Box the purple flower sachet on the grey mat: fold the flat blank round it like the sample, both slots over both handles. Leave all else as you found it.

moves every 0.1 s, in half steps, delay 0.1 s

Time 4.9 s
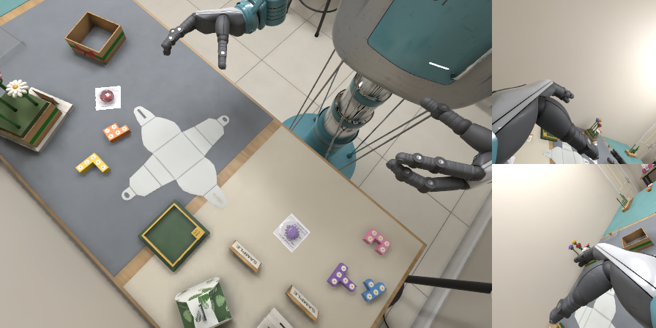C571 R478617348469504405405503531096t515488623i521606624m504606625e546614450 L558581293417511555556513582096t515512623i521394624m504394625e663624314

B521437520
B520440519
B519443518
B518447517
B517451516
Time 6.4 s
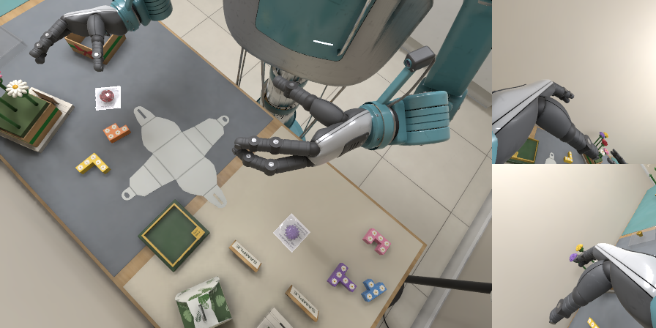C571 R426617342481504402402503520096t515488623i521606624m504606625e481614452 L513581297411511545546513588096t515512623i521394624m504394625e613624331

hold
hold
hold
R501498497
R506492489500494504500
R518482472500484515500
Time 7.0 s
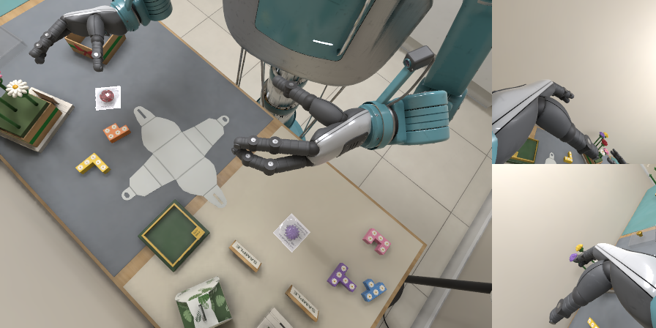C571 R427616341482504402402502518096t515488623i521606624m504606625e480614451 L513581297411511545546513588096t515512623i521394624m504394625e613624331

R533470452500474524500e484508483
R550460436500464535500e478512475
R570456425502456545500e469512470
R588460422507448554500e462512464
R601470422512442561500e456512460
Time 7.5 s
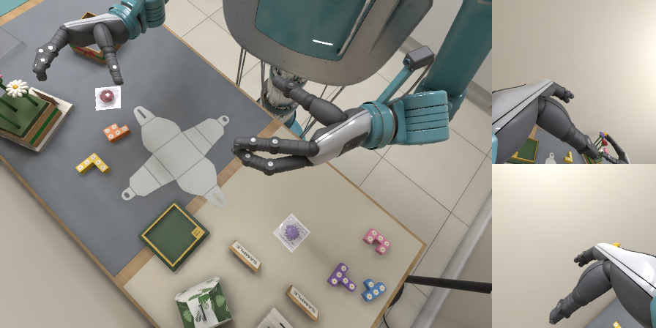C571 R444606324515506401407467484096t515488623i521606624m504606625e473616445 L513581297411511545546513588096t515512623i521394624m504394625e613624331

R609488430518438569500e450508457
R609512440523438577500e446504452
R597540452529442584500e447500449
R572566466536448587500e444496448
R542580481542454589500e440490450
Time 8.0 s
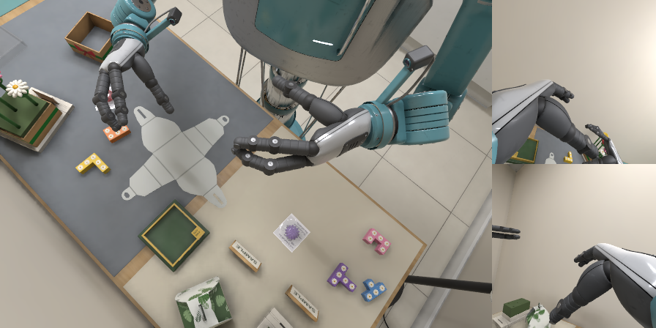C571 R471614310544551426470431434096t515488623i521606624m504606625e460618432 L513581297411511545546513588096t515512623i521394624m504394625e613624331

R503590492545464587500e443486451
R468588501548472584500e448482453
R439576510547482580500e453480458
R419558514543492573500e458480464
R410540518539500564500e464480468
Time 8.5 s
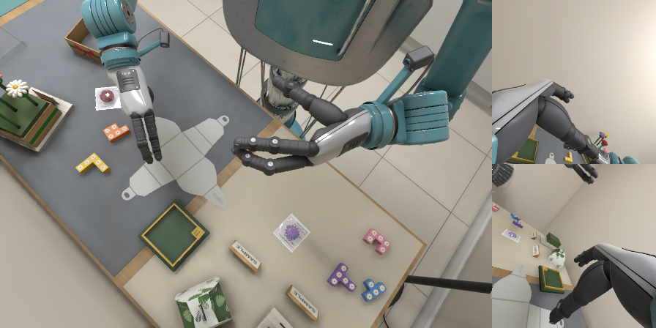C571 R459637312499594465529467410096t515488623i521606624m504606625e447613420 L513581297411511545546513588096t515512623i521394624m504394625e613624331

R412524519534504553500e471480474
R423512519528506542500e478484479
R441504515519506533500
R461500511512504521500
R482498504506502508500
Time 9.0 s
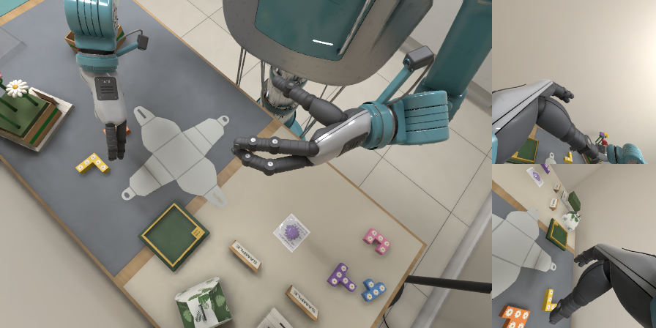C571 R440640317464592487532499405096t515488623i521606624m504606625e441609416 L513581297411511545546513588096t515512623i521394624m504394625e613624331

hold
hold
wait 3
Li499500500m500508500
Li497500500m500530494
Li495500500m501553474
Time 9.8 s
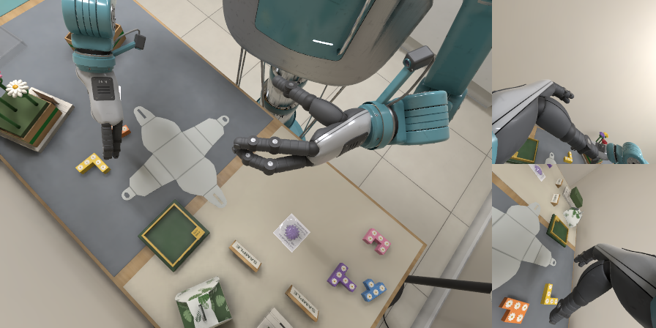C571 R439640317463592488531500405096t515488623i521606624m504606625e441609415 L513581297411511545546513588096t515512623i520394624m504406625e613624331

Li495500500m502551453
Lm501530457
hold
hold
hold
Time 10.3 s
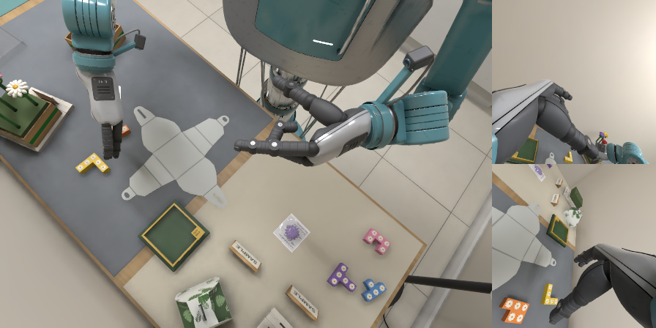C571 R439640317464592488531500405096t515488623i521606624m504606625e441609415 L513581297411511545546513588072t515512623i515395624m506457575e613624331

hold
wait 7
L514520487497500493500t500495501i500510501
L530542474493502485500t500490502i500516502
L544562461490502478500t500488501i500515501
L550574454489502474500t500487500i500506500
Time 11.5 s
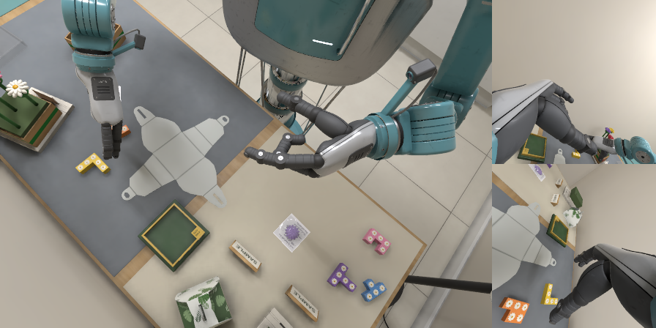C571 R439640317464592488531500405096t515488623i521606624m504606625e441609415 L518589292413522545548512587055t515503625i515409625m506457575e621622328

L552578450488502473500t500497500
L554578450487502471500t500494500i500509500m500500498
L554580450487502471500t500498500i500502500m500500499
L554580450489502470500t500496500i500504500
L552580450489502470500i500497500
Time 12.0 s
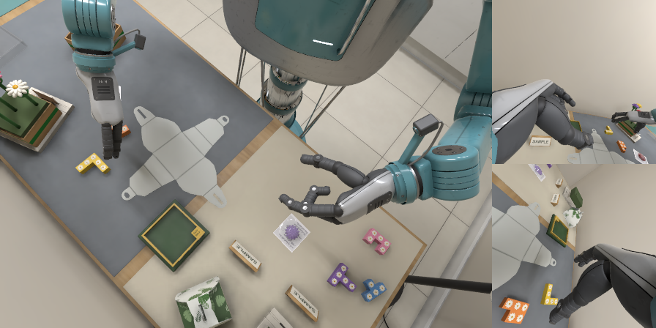C571 R439640317464592488531500405096t515488623i521606624m504606625e441609415 L533612279423548542552508585044t515495625i515415625m506457574e635614324

L552580450487502471500
L552582450487502471500
L552580450487502471500
L552580450487502471500
L551580451487502471500
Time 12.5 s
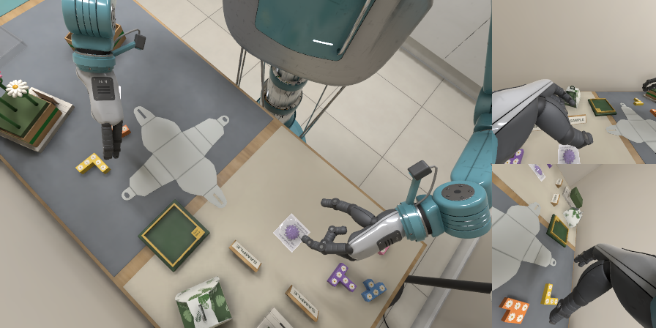C571 R439640317463592488531500405096t515488623i521606624m504606625e441609415 L548634265440571537556504583044t515494625i515413625m506457574e638610321

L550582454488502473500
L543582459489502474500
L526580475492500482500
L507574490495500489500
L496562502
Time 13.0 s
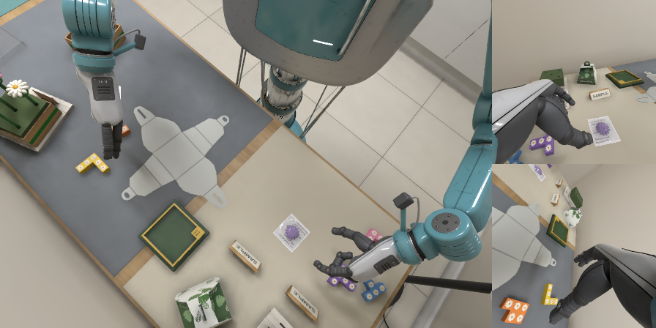C571 R439640317463592488531500405096t515488623i521606624m504606625e441609415 L557656256455584532557500582044t515494625i515413625m506457574e635610319

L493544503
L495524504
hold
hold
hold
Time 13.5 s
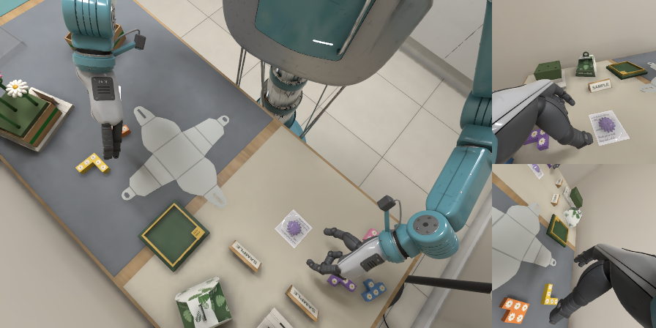C571 R439640317463592488531500405096t515488623i521606624m504606625e441609415 L556662257456584531557500582044t515494625i515413625m506457574e633612319

hold
hold
L488506518
L479512540
L468516556502500499500
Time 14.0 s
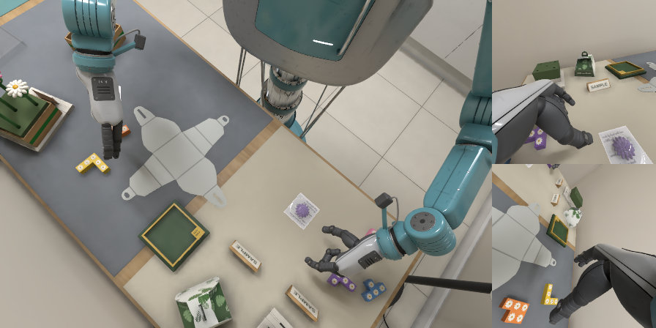C571 R439640317464592488531500405096t515488623i521606624m504606625e441609415 L554663261456584531557500582044t515494625i515413625m506457574e633613322

L465518559
L473526547
L483530530
L493530514
L498528505
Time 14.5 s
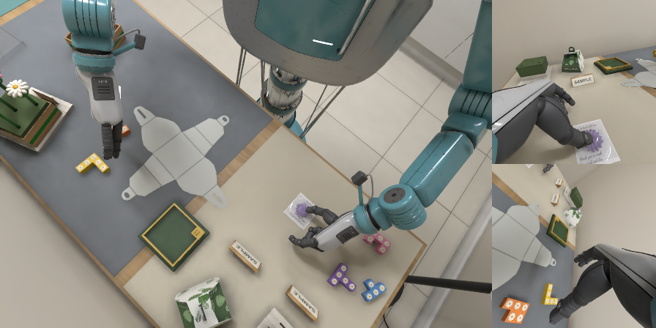C571 R439640317464592488531500405096t515488623i521606624m504606625e441609415 L548670271456584532557499582045t516494625i515413625m506457574e632617327

L501522502502502499500
Lt497499500
hold
hold
L501482502t497499499
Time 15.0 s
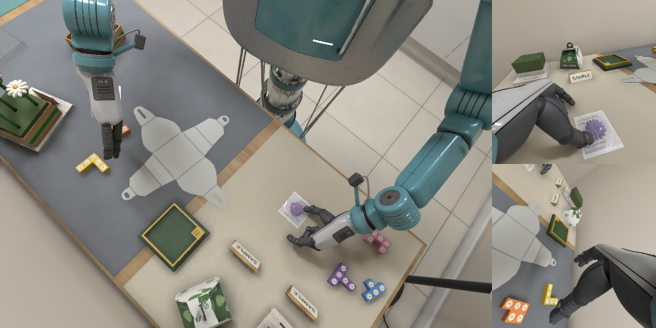C571 R439640317463592488531500405096t515488623i521606624m504606625e441609415 L548672272456584533558498581045t516494625i515413625m506457574e631617327

L501466506498498501500t497498499
L505470526497494499500t499499500
L508486547497492499500t501500500
L509506544499494498500
L506520528499496498500t501501500
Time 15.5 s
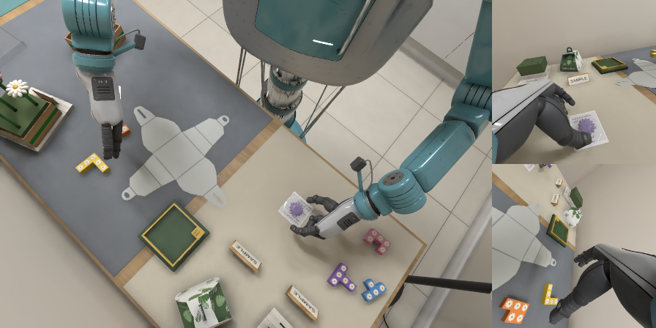C571 R439640317464592488531500405096t515488623i521606624m504606625e441609415 L549668279456585530554499584043t514493624i515413625m506457574e637617333

L502528514
L500528504
L500518500
L500506500
hold
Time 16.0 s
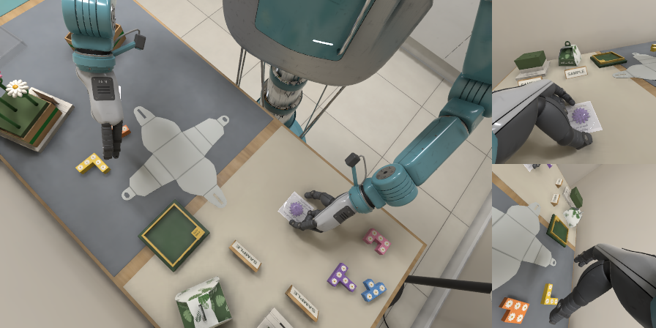C571 R439640317463592488531500405096t515488623i521606624m504606625e441609415 L550673281456585529554499584044t515494624i515413625m506457574e636618335

hold
L500502500
L500508500
L500512500
L500514500
L501512502i499498500
hold
L500508504t499493500i499505500
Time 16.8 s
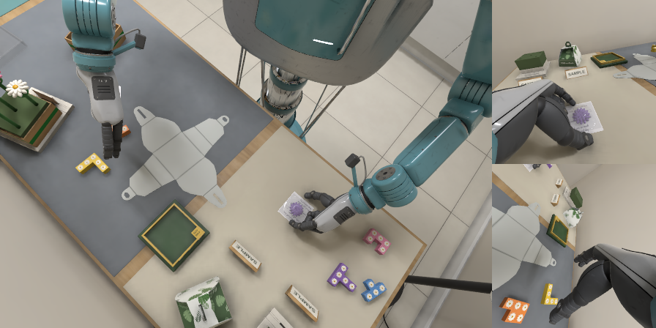C571 R439640317463592488531500405096t515488623i521606624m504606625e441609415 L550673280455585529554500584044t516495624i516415625m506457574e636618335

Lt499488500i499511500
Lt499487500i499512500
L502506504t499488500i499512500
Lt499502500
Lt500499500i500504499
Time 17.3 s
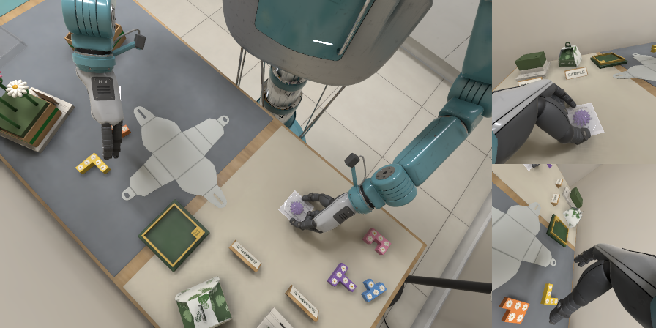C571 R439640317464592488531500405096t515488623i521606624m504606625e441609415 L549673280455585528553500585033t515486625i515420626m506457574e636618335

Lt500494500i501507499m501500497
L502508504t500492499i500507499
Lm500500497
Lm500500497
Lm500500497
Lm500500497
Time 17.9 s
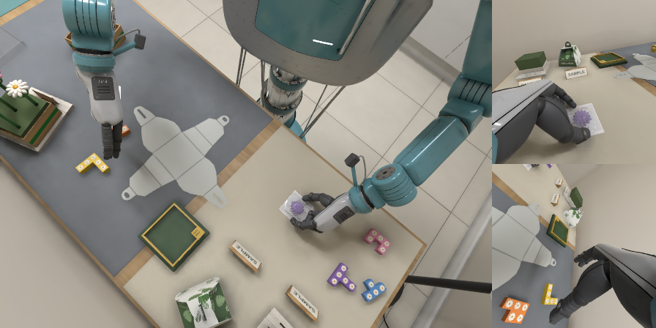C571 R439640317463592488531500405096t515488623i521606624m504606625e441609415 L549673280455585528553500585032t516485624i515421625m506456568e636618335

hold
Rm500499500 Lm500500497
Ri498500500m500485500
Ri496500500m500453485
Ri495500500m501445465 Lm500499498
Rm502458453
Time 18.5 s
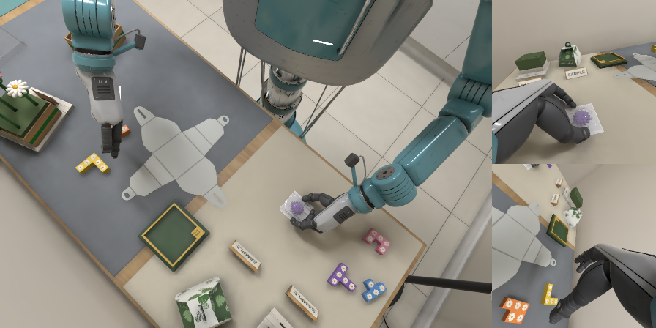C571 R439640317463592488531500405081t515488623i518606624m504561610e441609415 L549673280455585528553500585031t516485624i515421625m506456565e636618335

Ri498500500m502482464
hold
Lm500499499
hold
Rt500505501i500495501 L503492503
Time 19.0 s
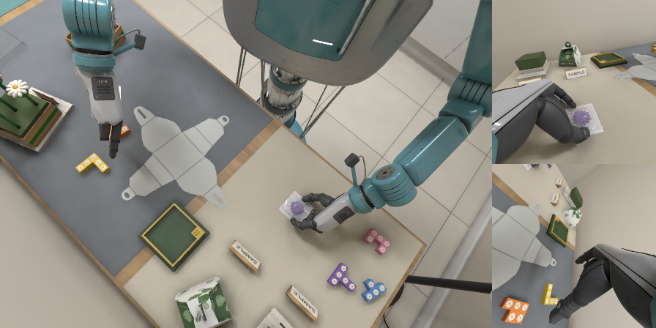C571 R439640317464592488531500405072t515488623i516606624m506543575e441609415 L549673280455585528553500585032t516484624i515422625m506455563e636618335

Rt500511501i500489501 L506464499
R500498500t500513501i500489501 L505432496
R501496502501500502500t500511499i499488496 L500416496500502500500i501506499
Rt500510493i500487487 L477420502500504500500
R498498501t500512486i501486483 L444434512500508500500
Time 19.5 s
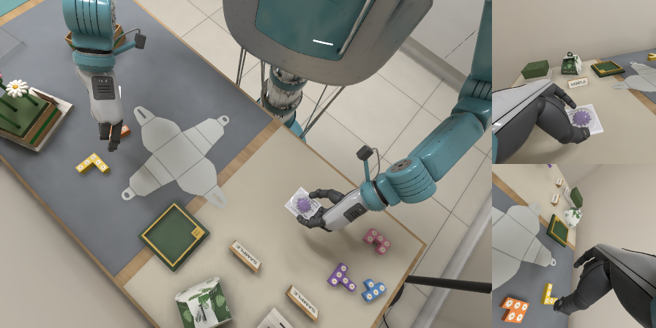C571 R439640318463592488531500405045t516505623i515586621m506543575e441609415 L549657280456585529554499584031t516485624i515423625m506455563e639616333

R498498501t500511484i501490487 L411454522502510499500
Rt501510488i500497494 L391472526502512499500
R501498502500502500500t500505494i500497498 L381484529500512500500
Rt500503498i500497500 L380488530498512501500
R500498500i500499500 L379488532500512500500
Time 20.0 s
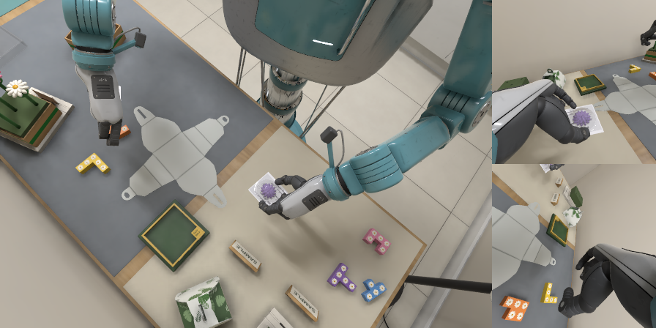C571 R439639318463592489530501405026t516518606i516575607m506543575e440609415 L521649287460585534563499578031t516484624i515423625m506455563e617621326

R500498500t500505499i500497499m500500498 L379488532500512500500
Rt500501500i500499500m500500499 L379488532500512500500e403492473
R500498500t500503499i500496499m500500499 L379486532500512500500e413472453
Rt501499501i500500501m500500501 L388488528498512501500e416468459
R501498502 L401490524499510503500e418474482
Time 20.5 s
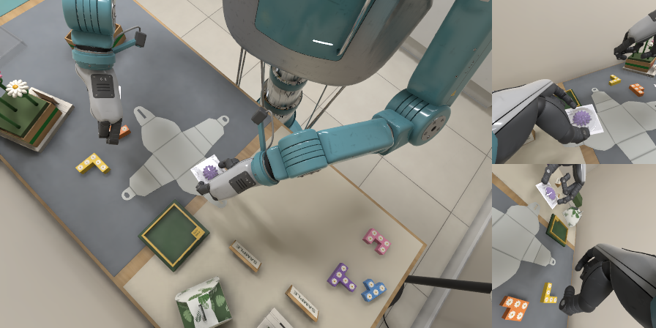C571 R439639318463592488531500405021t516521606i517572607m506543573e440609415 L489646296465586538572498570031t516484624i515423625m506455563e592618317

L419492521501508502500
R499498503i500501500 L439492516500506500500
L465496509
L486498502
hold
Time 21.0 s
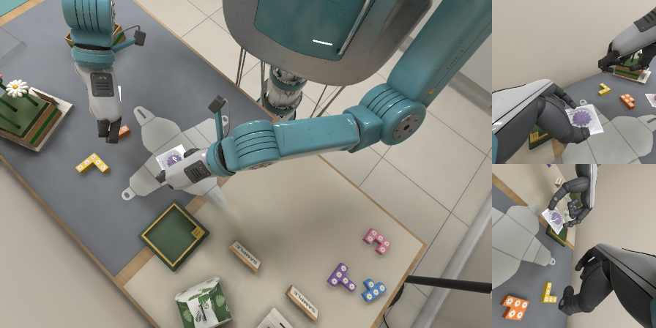C571 R439638318463592488531500405023t517520607i517573608m506543574e440608415 L475644299466585540575498566031t516484624i515423625m506455563e579614317

hold
hold
R500510489501496497500 L497524519501500502500t500493500i500507500
R502520479504492494500 L493548538502500504500
R502526471504488489500 L489566555502500505500i501507499
R502532466505486487500 L489572560505500506500t500493499e505522535
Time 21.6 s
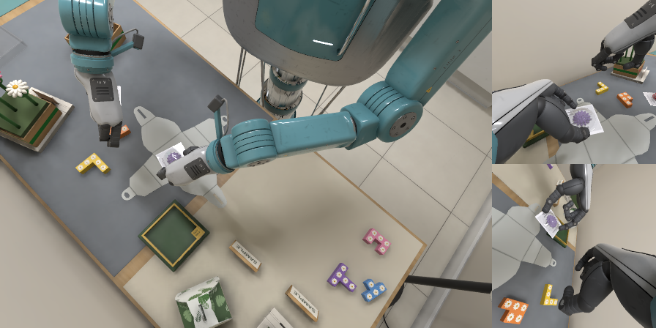C571 R439641315466593489534501406023t517520607i517574608m506543574e440609412 L474651305465584540575499567030t516484625i515424626m506455563e579617322

R503536463507484486500 L492568552504500505500e504512520
R503536463507484486500 L493558538502498505500e503504507
R502534464507484486500 L495548522e499500498
R503536463507484486500 L498542510e497498497
R503536462506484489500 L501538502e493496494
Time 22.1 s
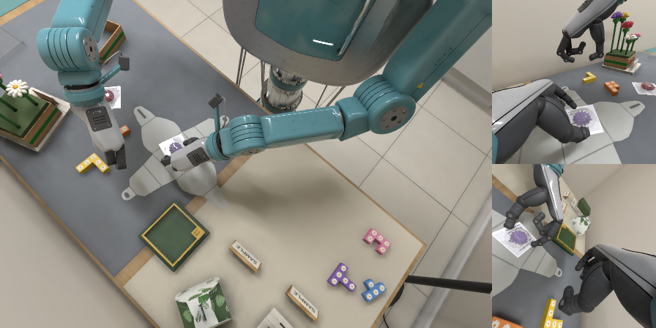C571 R440651306480597491548502412023t517520607i517574608m506543574e440609399 L471667315461582542574501567030t516484624i516424625m506455563e579619325

R503534462505484487500 L501534502e493492490
R503534463507484486500 L500520500t500497500i500503500m500501502e496494491
R502536464507486486500 Lt500503500i500497500m500502507e498498496
R502536464508486488500 L500498500t499507500i499492500m500500508
R502534466506486489500 L502496499t499508500i499491500m500501508
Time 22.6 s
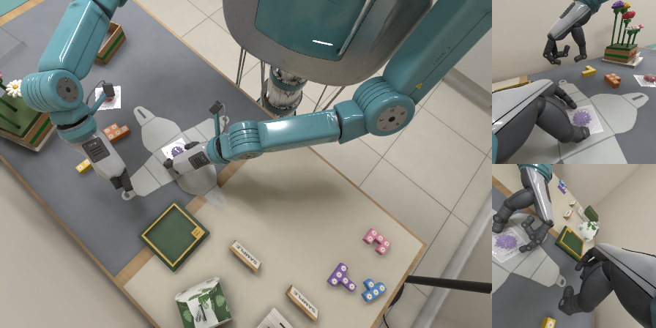C571 R442661296493600495560500420023t517520607i517574608m506543574e444608383 L471672316461582542574501567030t516484624i516423625m506456567e578618323

R503532472505488491500 L509488490t500505500m500500506
R503530481504492494500 L518480481503500501500i500498500
R500528489503496497500 L527482468503500503500
R499528494501498497500 L535492460506502504500t500498500i500501500
R499528498 L535504460507502506500t500494500i500505500m500500499
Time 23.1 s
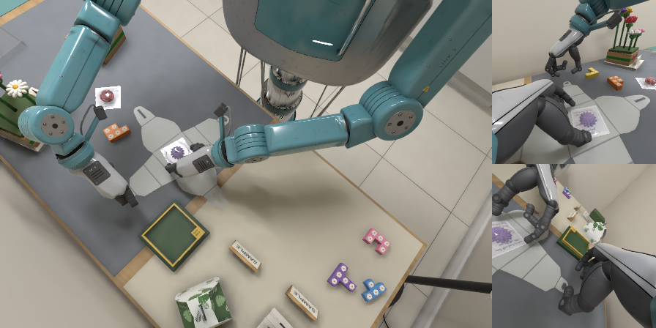C571 R442669290500600499567499425023t517520607i517574608m506543574e448605371 L476669311460581544574501567040t515491624i515416625m506456575e584617318

R500528500 L531512466507500506500t500498500i500502500m500501500
R500524500 L523516472505500506500t500496500i500504500m500500499
R500520500 L517516479504500505500t500501500i500499500m500500501
R500512500 L510510487
L505504496t500502500
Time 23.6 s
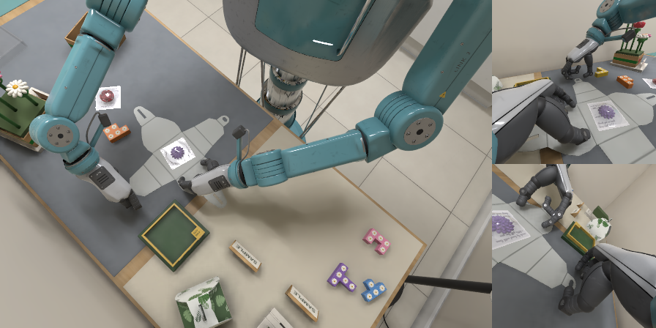C571 R442675290501600499567498425023t517520607i517574608m506543574e450605368 L482672303457576548575500567035t515487624i515419625m506456574e588615314

hold
Lm500500499
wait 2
L500502500
L500504500
L500506500
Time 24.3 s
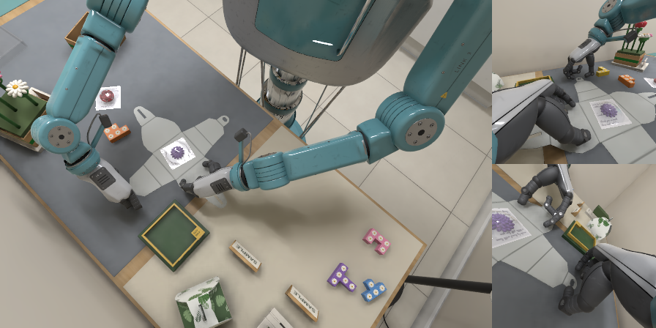C571 R442675290501600498567498425023t517520607i517574608m506543574e450605368 L483673303457576548575500567037t515488624i515418625m506456574e588615314

L500508500
hold
L499508503
hold
L501508502t498499500
hold
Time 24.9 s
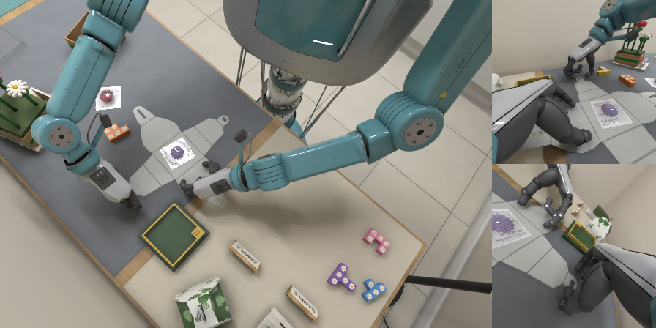C571 R443675290501600498567499425023t517520607i517574608m506543574e450605368 L482673303456576548575501567037t516489624i515418625m506456574e588615314

hold
R500508500
R500520500 Lt497499500
R501524502502500499500
R501516502 Li500499501
R501514502 Lt497499500
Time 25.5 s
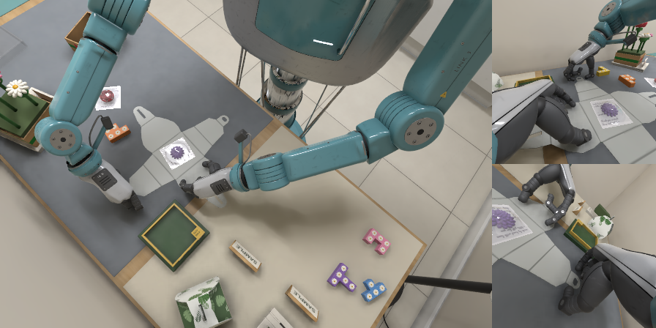C571 R442678290501600499566499425023t517520606i517573607m506543574e452604366 L483673303456576548575501567037t516489624i515418625m506456574e588615314

R501512502t499500500 Li500499500
R501510502t500505500i500496500 L500510500t497499500
Ri500496501
R499508503i500496501 L501510502t496499500
Ri500496501
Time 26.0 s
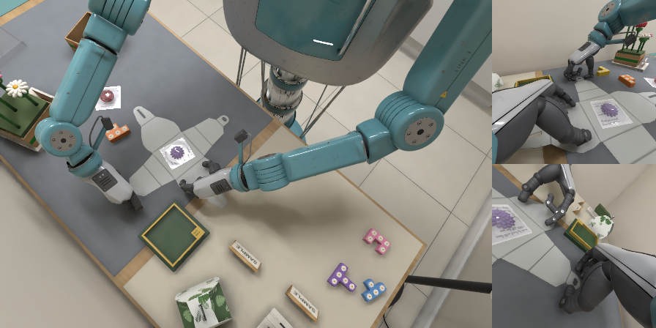C571 R443678290501600499567499425018t517524606i517570607m506543574e452604365 L483673303456576548575500567037t516489625i515418625m506456574e588615314

Rt500502501i500496501
Rt500502501i500496501
Rt500503501i500496501
Rt501503500i501495500
Rt500499500i501495500 Lt495499499
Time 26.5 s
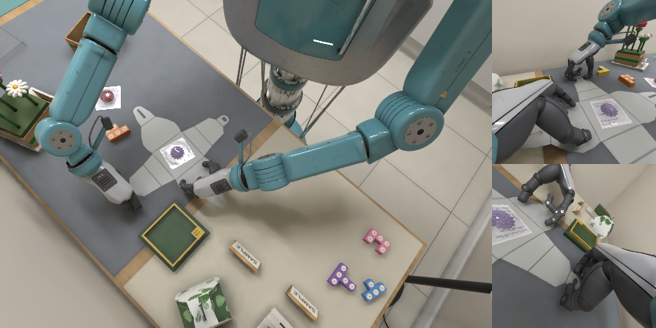C571 R443678290501600499567499425013t517525606i518564608m506543574e452604365 L483673303457576548575500567037t516489624i515418625m506456574e588615314

Rt500500499i500499500
R500510504t500504499i500497499m500500498
Rt500507498i500495498m500500497 Lt495498500
Rt500507498i501494497m500500497 Li499500500
Ri501493497m500500497 Lt495498500
Rm500500497
Rm500500497
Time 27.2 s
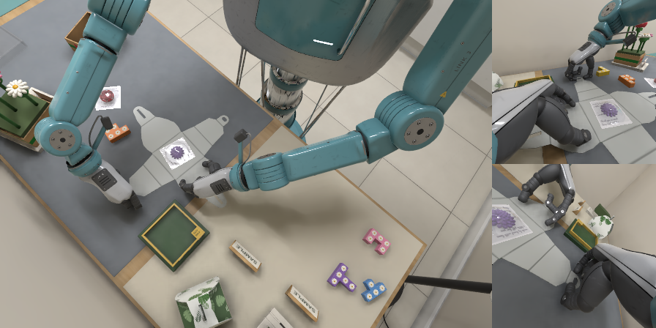C571 R442678290501600499567499425013t517527606i517565607m506543570e451604365 L482673303456576548575500567037t515489624i515417625m506456574e588615314

hold
R501508502499500498500m500500497
R499504503496500495500
R499500503494500496500m500500497
R501494502494500501500 Lt495498500
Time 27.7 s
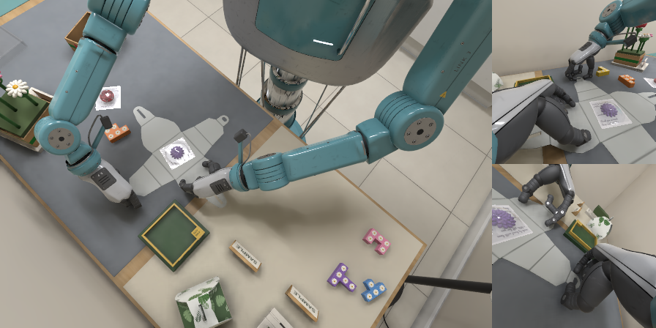C571 R442677290502600496567496426012t517527606i517566608m506544566e451605367 L482673303456576548575500567038t515489624i515418625m506456574e588615314

R503486503492500506500i502492496m500501498
R504476505492500512500 L503508501
R508466508490500517500 Lt495497500
R514456511487500521500 Li501500500
R521450517484500523500 L503510501
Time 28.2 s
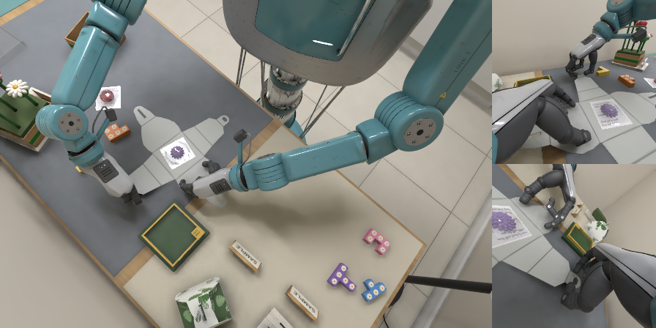C571 R443670291490599488567498426010t517529606i519562606m506544564e448610381 L482673303457576549575500567037t515489625i515418625m506456574e588615314

R526448524480500524500t501506498i501494498m500501499
R530450528476500526500i500497500
R528462525479500522500t500499502i499501503m500499511
R516482512t500501502i499499503 Li499500500
Rt500502502i500498503
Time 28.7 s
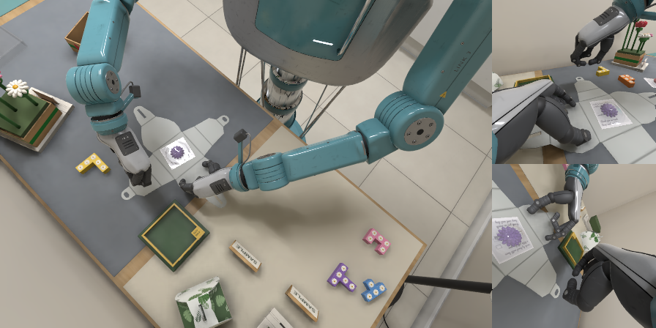C571 R449659297471592472567499426002t518533606i519558607m506543572e446614397 L482673303457576549575500567037t515488625i515418625m506456574e588615314

Rt500504501i500496501
R500500500500500500500t500504500i501495500
R500500500t500504500i501496500
R497504497503500497500t500496500i499507500 Lt496497499
R486514489512500488500t500490501i498513499
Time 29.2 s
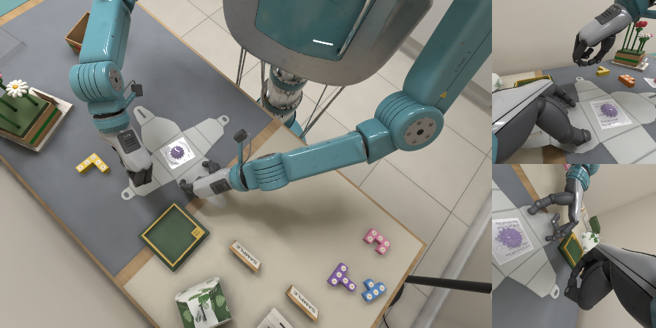C571 R449659297472592473567499426000t518538606i519554608m506544574e446614397 L482673303457576549575500567037t515489625i515418625m506456574e588615314

R478522481519500478500t499485500i498517499
R477524477522500475500t499487501i498514500 Li501500500
R477524477524500474500
R475526478524500474500t499496499
R480530480521500478500t500498499
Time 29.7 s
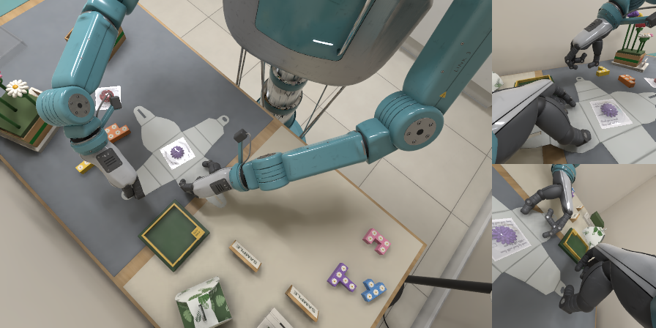C571 R444666292493599492567499426022t517521607i517573608m506544574e446608380 L482673303457576548574500567037t515489624i516418625m506456574e588615314

R487536486515500485500 Li499500500
R492540492508502492500
R495540498503502497500
R498534501
R500518500
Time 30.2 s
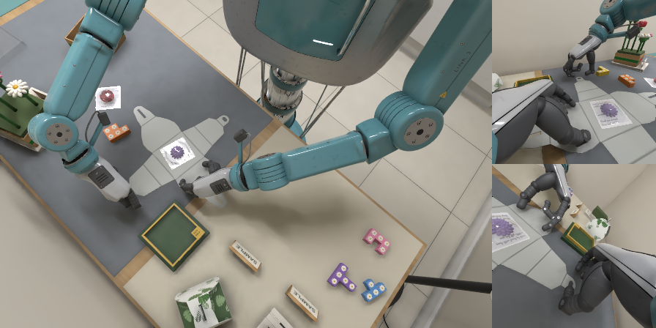C571 R443675291502600499566498425023t517520606i516573608m506544574e450605368 L482673303457576548575500567037t515489624i515418625m506456574e588615314

hold
R498502501
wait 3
Lt496496501
R498504501
R498514501
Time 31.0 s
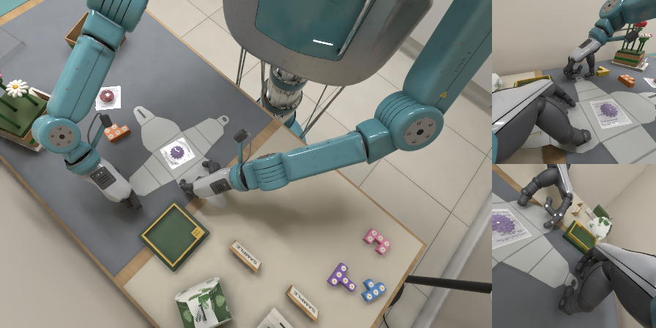C571 R443676291501600499566499425023t517520606i516573608m506544574e450605368 L482673303457576549575500567037t515489625i515418625m506456574e588615314

R500522500
R499518498501498502500 Lt495497499
R500516500
R498512501t499500501
R499510503t499504501i500497501
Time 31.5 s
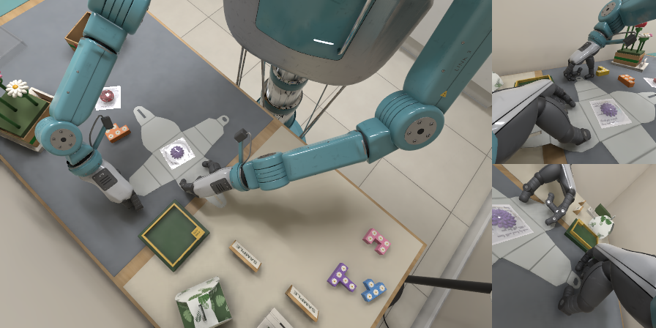C571 R442678291500600499567499426023t517520606i517572607m506544574e451604366 L483673303457576548575500567036t515488625i515418625m506456574e588615314

Ri500496501
R499508503t500505501 Lt496498500
Ri500496501
Ri500496501
Rt500503500i500496501 Lt496498499
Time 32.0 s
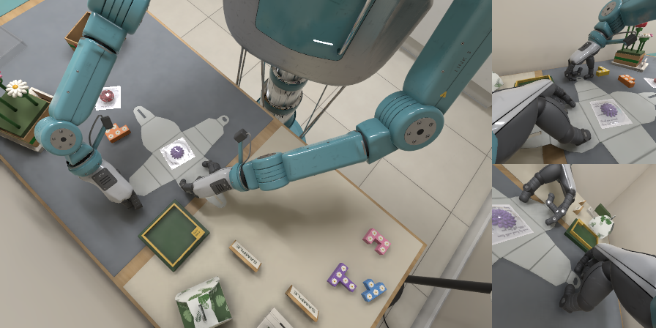C571 R442678291500600499567499425016t517524606i517567607m506544574e451604366 L482673303457576549575500567036t515488625i515418625m506456574e588615314

Rt500503500i500495500
R501508502t501503500i501495500 Li500499500
Ri500500501 Li501499500
R499508503t500501499i500498499m500500499 L502510499t497498500
Rt500504498i500496498m500500497
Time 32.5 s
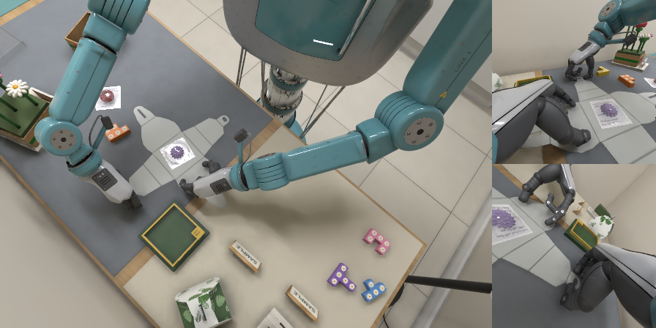C571 R442678290500600499567499426013t517526606i518565607m506544574e451604366 L482673303456576548574500567037t515489624i516418625m506456574e588615314

Rt500506498i501493497
Rm500500497 Li499500500
Rm500500497
Rm500500497
hold
